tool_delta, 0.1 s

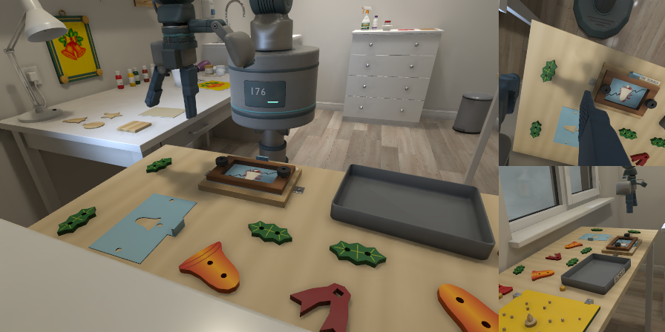R -143 183 621, 0 100 0, 93 1 -36, 89. Base. Camera 340, -2 47 89, 100 3 0

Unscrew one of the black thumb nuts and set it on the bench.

R498507510500500536490 B500500500
